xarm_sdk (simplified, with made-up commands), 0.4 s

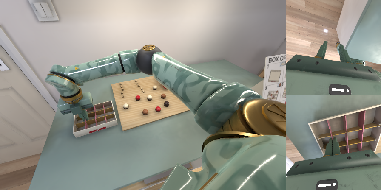R 584 -102 832, -1 0 -100, -42 -91 0, 0. L 550 201 899, 0 -1 -100, -45 -89 1, 38. Base. Head -46 42. Camera 187 -61 1240, 52 -54 -66, -72 -69 0
right.set_servo_cartesian([583.5, -102.4, 831.9, 179.9, 0.5, -24.9])
right.set_gripper_position(4)
left.set_servo_cartesian([550.4, 201.3, 898.8, 179.7, -0.1, -26.5])
left.set_gripper_position(295)
base.move(0.0, 0.0, 0.0)
head.move(-46.4, 41.7)

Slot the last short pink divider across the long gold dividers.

right.set_servo_cartesian([584.1, -102.3, 831.3, 179.9, 0.4, -24.9])
right.set_gripper_position(290)
left.set_servo_cartesian([550.7, 201.3, 898.8, 179.7, -0.1, -26.5])
base.move(0.0, 0.2, 0.0)
head.move(-46.3, 41.6)
